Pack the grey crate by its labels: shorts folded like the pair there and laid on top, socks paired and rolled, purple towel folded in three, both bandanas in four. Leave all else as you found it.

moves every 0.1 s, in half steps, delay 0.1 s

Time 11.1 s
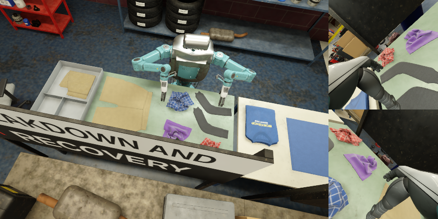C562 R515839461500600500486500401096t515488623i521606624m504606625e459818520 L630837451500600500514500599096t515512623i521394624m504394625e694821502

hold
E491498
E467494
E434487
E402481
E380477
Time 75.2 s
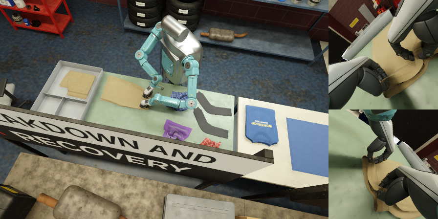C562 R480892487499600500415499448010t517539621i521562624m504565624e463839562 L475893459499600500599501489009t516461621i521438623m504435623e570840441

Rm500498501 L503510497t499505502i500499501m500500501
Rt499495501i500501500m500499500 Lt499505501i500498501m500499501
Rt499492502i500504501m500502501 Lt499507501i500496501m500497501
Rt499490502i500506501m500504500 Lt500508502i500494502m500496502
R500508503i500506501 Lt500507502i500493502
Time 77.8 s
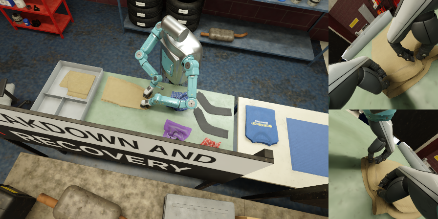C562 R480892487499600499415499448000t518543622i525556624m505559624e463839562 L475893460499600500599501489001t516459622i521443624m505441623e570840441

R503508503i495481491 Lt503473486m500509497
Ri501479491
Rt506526486 Lt502473486
Ri500478490m500491496 L502510494t502472486i491516493m500509497
hold
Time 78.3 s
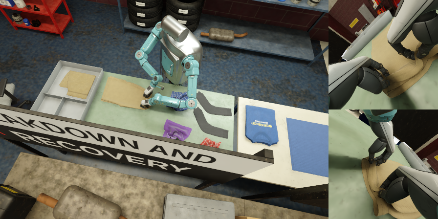C562 R481892487499600499415499448000t512544621i516558624m504558624e463839562 L475893460499600500599501489000t518459622i528446624m505443623e570839440

L502510494i494518491m500509496
Rt504527486m501491496 Lt506472485i500521490m500509496
hold
Rm500490496
L503510497t505471485
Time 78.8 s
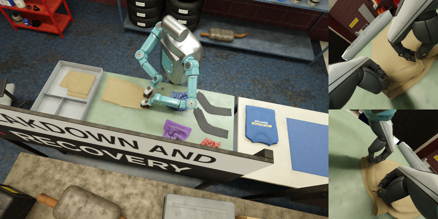C562 R480892487499600499415499448000t516544622i523556624m505557624e463839562 L475892459499600500599501489000t515458622i522444624m505444623e570839440

Ri496479490
R502504504501496498500t503524488i496482492m500492496 L504504498t503474487i497518491m500507497
R502496507503490497500t501509496i497492497m500498499e492504512 L504494498t501488495i498509496m500501499
R501490508503486497500t501493501i500502499m500504500 L505490497500500497500t500505501i498497500m499495501
R501492508501484498500t502482502i503511500m500512501 L504490495t499514502i499491501m500490502
R503494508501484498500t502487503i502506501m500505501 L504492495t499513502i499493501m500494502
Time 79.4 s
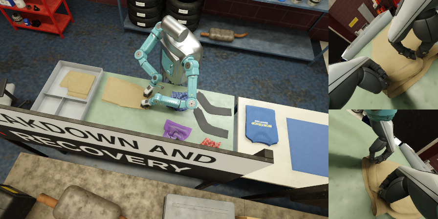C562 R481891488500600500418500443000t514542622i519558625m504558624e461840564 L476891459500600500599500489001t516459622i522443625m504442624e570839440

R503494508501484498500t501484502i502510501m500508501 L504494498t499515502i500490501m500492501
R503494505500484500500t500494500i501504500m500503500 L503496500t500505500i500496500m500497500
R503498505500484500500t500492500i500507500m500508500e491506516 L503498500t500505500i500495500m500495500
R503498505500484500500t499499500i499502500m500502500 L504498498t500501500i500498500
R502498507500484500500t500495500i499506500m500506500 L506498500t500503500i500496500m500496500
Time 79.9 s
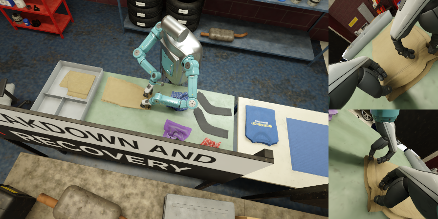C562 R481889490501600501427501431030t515524624i522569625m504569625e458839567 L477890459501600500599499489027t515474624i521432625m504433625e571838440

R500498506500484500500i500504500 Lt500504500i500496500m500496500
R503500505500484500500t500494500i500506500m500506500 L503500500
R502500504500488500500 Lm500498500
hold
hold
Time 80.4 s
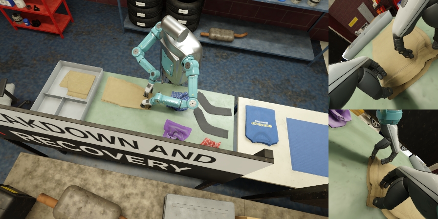C562 R482889491500600501437501422044t515517625i521576625m504576625e455839571 L478890459501600500599499489036t515479624i521427626m504427626e572837439

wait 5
R502506501500498500500 L500504500500498500500
R502518501 L503514500
R500522503 L503518500
R500516503 L503514500
R500510500 L501510498
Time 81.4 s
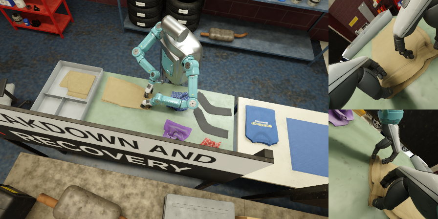C562 R482892491500600501438501421045t515516625i521577625m504577625e455840571 L478892459501600500599499490037t515479624i521427626m504427625e572838440

R500508500500500500500 L501510498500500500500
hold
R499508502 Li500499500m500499500
Rt500504499i500499500m500499500 L500510500t501497500i500502500m500500501
R498508499501500498500t501511499i500494500m500497500 Lt501492499i500505499m500502500
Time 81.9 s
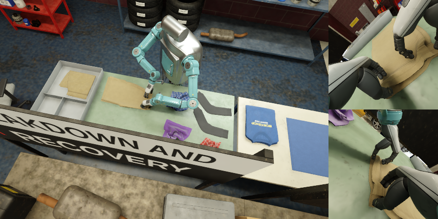C562 R482892491500600499438499421045t515516625i521577625m504577625e455840572 L478892459499600500599501490036t515479624i521427625m504427625e573838440

R497508497t501522496i500488498m500494499 L498508499t502482496i500511498m500505499
R495506496t503531491i500480496m500490498 L497508500t502472491i499518495m500509498
R495508496t503531488i499478494m500488497 L497508500t503470488i499521493m500510497
R497506497t502520492i499482495m500489498 L498508499t502480492i499515495m500508498
R498506499t501509497i499486496m500492498 L498506496t501485494i500513496m500507499
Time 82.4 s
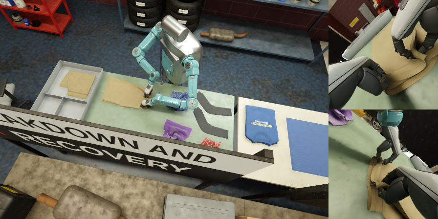C562 R481893490500600499438499421000t517548616i521563623m504565623e455840571 L477893459500600500599500490003t517457619i520441622m504436622e572839440

R497506500t500502501i500489498m500496500 L495508496t501487495i500512497
R496508499t500504500i500488497m501495500 L495508496t501483493i500515495m500508499
R494508498t500503500i500490497 L497508497t501485494i499513496
R495508496t501507498i499488496m500494499 L497510497t501482492i499515494m500508498
R495508496t500505499i499490497m500495499 L495510496t500484493i499514495
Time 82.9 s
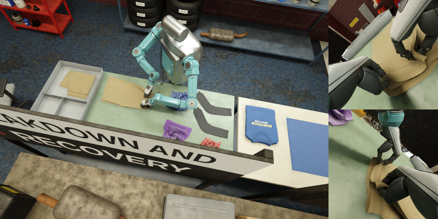C562 R481892489500600499439499421000t517546619i521560624m505561624e456840571 L476893460499600500599501490002t518458621i521442624m504440624e571839441

R495508496t502514494i499484494m500492497 L495510496t501479490i499517493m501509497
R494510498t502517492i499482493 L495510496
R494508498t503519490i499481492m500491496 L497508497t502476489i500519492
R494508498i500480492 L497508497t502476488m500508497
R493508496t504520490 L495510496i500520491
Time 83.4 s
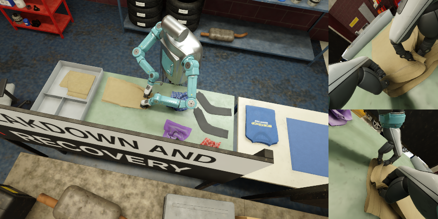C562 R480892488500600499439499421000t515546619i519560624m504559624e456840571 L475892459500600500599500490000t518457621i521442624m505442623e569840441

R493508496 L494510498t501475488m500509497
Rt502521489i498479491m501493497 Lt501475487i498521491
Rt502521489
Lt503475487
R497508500m501493497 L500508497
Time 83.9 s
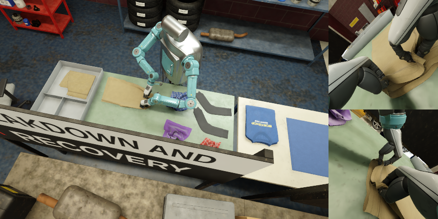C562 R479892487500600499439499421000t515547620i519560624m504556623e456840570 L474892460499600500599501490000t516457621i516442624m504444624e569840441

Ri501478491 Li504522490m501508496
Lt504474486
Rt504521489 Lm501509496
Rm501493497
hold
R497508503 L501508498t502474487i501522490
R499502504t503514494i502483494m501496499 L504504498500500500500t501481492i501517494m500506498
R499496507502502501500t501498501i502494498m500502501 L504498498t498498499i501506498m500499500
R499494507500502503500t500484504i503504500m500509502 L506494500502500501500t497511502i500496500m500494501
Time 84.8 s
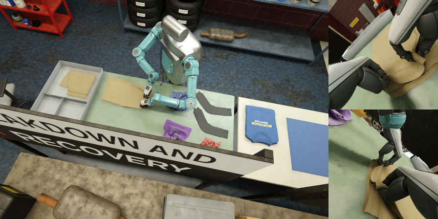C562 R479892488500600499438500421000t516546620i519560625m504556624e456840570 L474892459499600500599501490000t518457622i520442625m504444624e569840441

R502492507497500503500t499485504i501502500m500506501 L506492500500500503500t497510502i501498500m500496501
R505492507t499480503i501508501m500510501 L507494498500500503500t497515502i501491500m500491501
R505492507499500502500t500493502i500503501m500503501 L506494500500500503500t498507502i500496501m500496501
R503494505497502503500t500493500i500507500m500507500 L506494500502500504500t500508500i500493500m500493500
R503496505t501500500i500502500m500501500 L507496498500500506500t500501500i500498500m500498500
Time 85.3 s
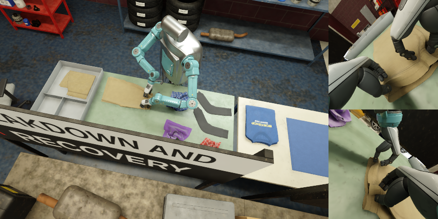C562 R480890489498600498438497422024t515527625i521565626m504566626e455840571 L476890459497600500599503490022t515472625i521435625m504435625e571839440

R506498508497500503500t500494500i500507500m500506500 L508498497t500505500i500494500m500494500
R506498508t500499500i500501500m500501500 L508498499500500503500t500501500i500498500m500498500
R505498510497500503500t500494500i500506500m500506500 L508498499502500504500t500507500i500493500m500494500
R505498507496500502500t500492500i500508500m500508500 L510498498500500506500
R505500504 Li500496500m500496500
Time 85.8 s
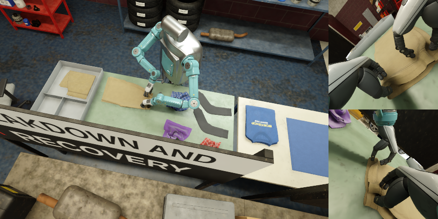C562 R481889491495600495438493422035t515522625i521572625m504572625e455840572 L478890459493600501599507490034t515478624i521428625m504428625e575838440

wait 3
R500500500
hold
hold
R500506497 L499506502
R500516494 L497516500
R500520494 L497520500
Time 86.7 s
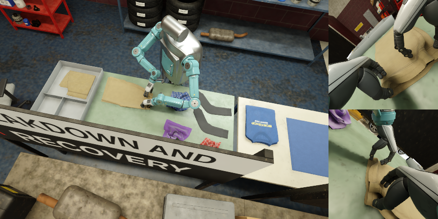C562 R481890491495600494438493422047t515516625i521578625m504578625e455841573 L478890459492600501599508490040t515481624i521426625m504426625e576837440

R498516496 L497516500
R498510499 L499512502
R500512500 L500512500
Lt501499500
R499510502t502500500
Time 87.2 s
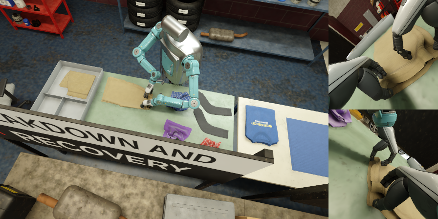C562 R481892490496600494438493422048t514515625i521578625m504578625e456842573 L477892459491600500599509490040t514481624i521426625m504426625e576839441

R497508500 L500510500
L500508500
R497508500499500502500
Rt502500500 Lt502499500
Rt503500500
hold
Lm499499500
hold
Rt501503500i500497500m500498500 Lt501498500i500502500m500501500
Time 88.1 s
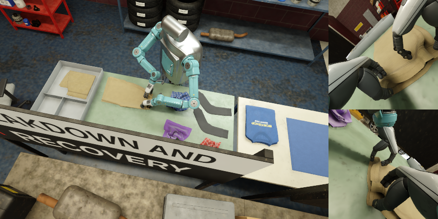C562 R481892490496600494438493422048t515515624i521578625m504578625e456842573 L477892459492600500599508490039t515481624i521426625m504426625e575839440

R498510499t501509499i500494499m500497499 L500510500t501492499i500505499m500503499
R495510496t502520497i500487498m500493498 L497510500t501482497i499512498m501506499
R495508496t503531492i499480495m500489497 L496508499t503471491i499519495m501510497
R494506495t503532489i499479494m500487497 L496508499t503470489i499520494m501512497
R495506496t502522492i499484495m500489498 L496508499i500516495m500511498
R496506499t501508498i500489497 L497506497500500500500t501487495i500511496m500507499
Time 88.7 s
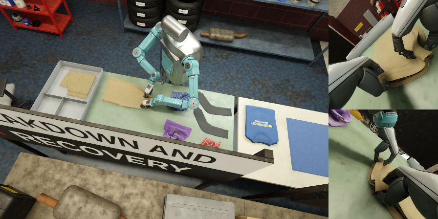C562 R481893489495600494438492422008t517542618i520563623m504567623e456842572 L476893459491600501599509489007t517459619i520439623m505435623e575839441

R496508499t500503501i500491499m500496501 L497508497t501489496i500510497
R494508498499500502500t500501501i500493499 L496510499502500501500t500490497i499509498m500506499
R495508496t500500501i500494499 Lt500492498i500508499m500505500
R495510496499500502500i500495499m500497500 L497510500502500501500t501489497i500509498m500506500
R495510496499500502500t500501500i500496500 L496512499500500503500t501488496i500509497m500506499
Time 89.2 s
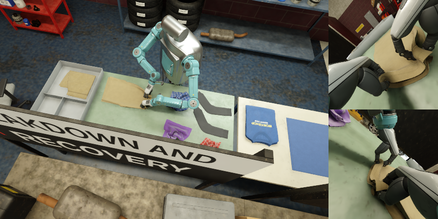C562 R480893488494600492438490422006t516540621i521561623m504562624e456842572 L475893459489599501599511489005t516461621i521442623m505438623e574840441

R494510498499500502500t500504499i500495499 Lt501485494i499511496m500507498
R494510498499500502500t501514495i500490497m501495499 L498510499502500501500t501484494i499512496
R494510498497500503500t502522491i499485494m501492497 L497510497500500503500t502480491i499514494m500508497
R494510498497502503500t503524489i499483493m501491497 L496512499500500503500t503475488i499518492m500510496
R494508498497502503500t503525488i499481492m500491496 L497510500500500503500t503474488
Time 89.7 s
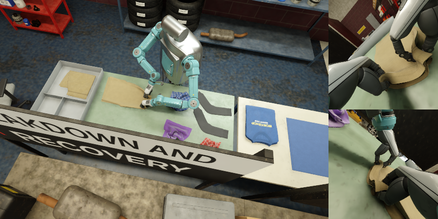C562 R479893487492599489439487422004t516540621i521559624m504559624e456842572 L474893459486599502598514489004t516461622i521442624m504440624e575840441

R493510496497500503500m500491496 L498510499i500519492
Rt503525488i500480492m500490496 L498510499500500500500t504474487m501510496
R496508499i501479491 Lt504474487i501520491
Rt503526487 Lt503473487i499520491
Ri498479491m501489496 L501512498m500511496
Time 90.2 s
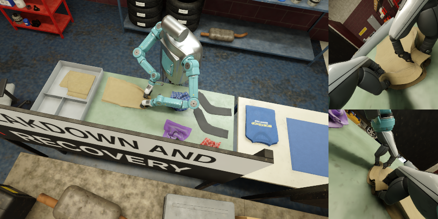C562 R478893486490599487439484422003t517540622i522559624m504559624e457843573 L473893459483599501598517489003t517460622i524443624m505441624e575841442

R500510500502500501500i492482492 Li492516492
Rt502528486m501488495 Lt503472486m500512495
Ri492482492 L501512498i493517492
Ri498479491 Lt504472486i495519491
hold
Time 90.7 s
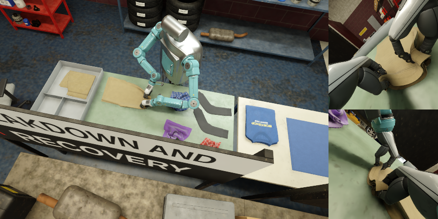C562 R478893486489599487439483423003t515540622i520559624m505559625e457843572 L473893459483599502598517489002t515460622i523444624m504441625e575841442

hold
Rt505528486 Li493517492m500513495
R496508502 L501508498
R496500502501502498500m500488495 L501500498
R496488502 L501490498501500496500i491515493
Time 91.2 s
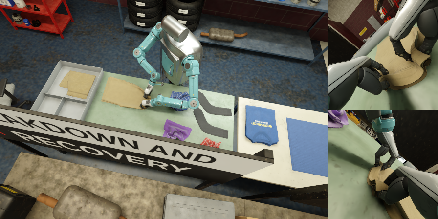C562 R478893486489599487439483422003t515540622i517558624m505558625e457843572 L473893459483599502598517489001t515460622i529447623m504441625e575841442

R496470502503502497500i503478491 L501474498t505471485m501514494
R499458502t505529486 L500458500500500497500i492516493
R500452500504502498500i502478490 L498452499500500494500t507472486i495518491
R500452500504502498500t503530485i499478489m501488494 L498452499t507471486i495518491
R498452499503502497500e489474488 L498452499501500496500i493516492m501514494
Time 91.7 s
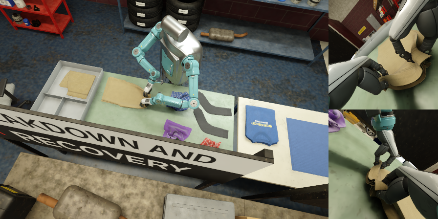C562 R478885487491599489438486423003t517539623i522558625m504558625e455840571 L473885459487599502599513489000t512459622i527448624m503441625e574838440

R500454500503502497500i500477489 L498452499500500497500i495518491
R499452502505502497500 L498454499498500496500i498520490
R499454502505502497500 L498454499500500494500t510471485m502515493
R497452500504504498500t504531485 L497452497500500494500
R497454500503504497500 L496452499
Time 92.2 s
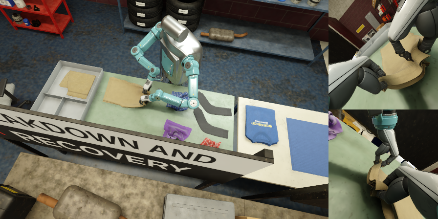C562 R478872487494600493436490424003t515539623i518558625m505558625e453834568 L473873459490600502599510489000t509458622i520446624m502441626e571833437

R499454502503504497500e494472489 L496452499498500496500
R497454503504504498500t504531484m500487494e488458487 L497454497
R496452502504504498500e486448485 L495454496500500494500
R496454502504504495500i501476489e486444488 L495454496
R494454500504504495500e487442491 L494452498498500496500
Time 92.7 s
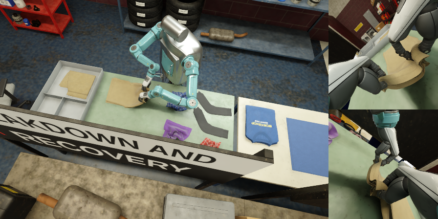C562 R477860487496600495433494426003t515540623i518558625m505558626e451825565 L472860459494600501599506489000t509458622i520446624m502442626e567829435

R496456502504504498500m500486493e488444492 L494454498498500496500
R496464502504502498500e492454493 L494462498
R496474502e494466498 L497472497500498497500
R499486502501502498500e497484500
Re498492499 L498496499500500500500
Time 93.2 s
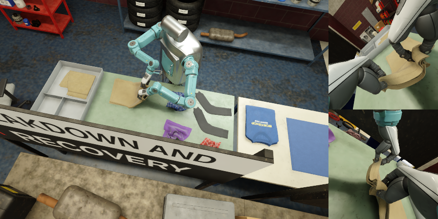C562 R476850487498600498432497427003t517539623i522558625m503557626e448812563 L472850459498600501599502490000t509458622i520446624m502442626e562826434

hold
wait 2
L500500497
hold
hold
R503490500503500500500e501482496 L503490497498500499500
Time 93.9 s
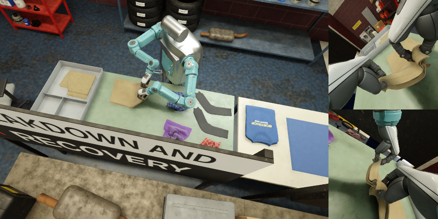C562 R476849487498600498431497428003t517539623i522558625m503557626e448811563 L471849459498600501599502489000t509458622i520446624m502442626e561826434

R505478497504502498500e502462491 L507478498
R508472494503504497500e504450490 L508472497500500497500
R510474495503504497500e504454490 L507474498500500497500
R505484497e504470493 L504484498
hold
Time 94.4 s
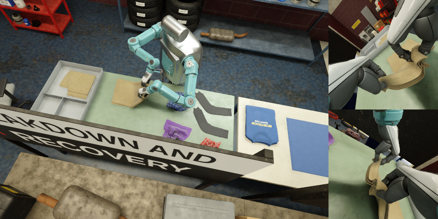C562 R478844486500600500430500429003t517539623i522557625m503557626e449802561 L473844459500600500599500489000t509458622i520446624m502442626e561823433

R500498500t503532483
hold
hold
hold
hold
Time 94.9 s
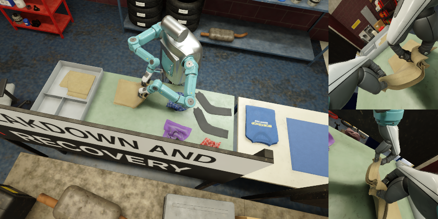C562 R478843486500600500429500429003t517539623i522557625m503557625e449801561 L473844458500600500599500489000t509458622i520446624m502442626e560823433

hold
B505496500
B516488500
B528479500
B537472500
B540470500
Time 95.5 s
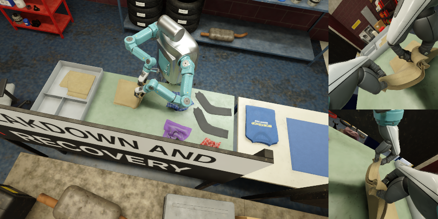C562 R467843487500600500429500429003t517539623i522557625m503557625e441801562 L463844460499600500599501489000t509458622i520446624m502442626e553823434

B536472500
B528479500
B515488500
hold
hold
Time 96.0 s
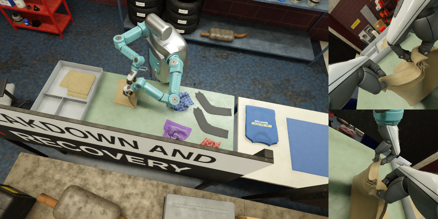C562 R447843490501600500429501429003t517539623i522557625m503557625e420801564 L443844462500600500599500489000t509458622i520446624m502442626e531823437

L504498501
hold
hold
hold
hold
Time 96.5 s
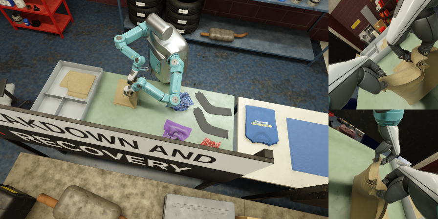C562 R449843490500600500429500429003t517539623i522557625m503557625e421801564 L445844462500600500599500489000t509458622i520446624m502442626e532823437

hold
hold
hold
hold
R500500500
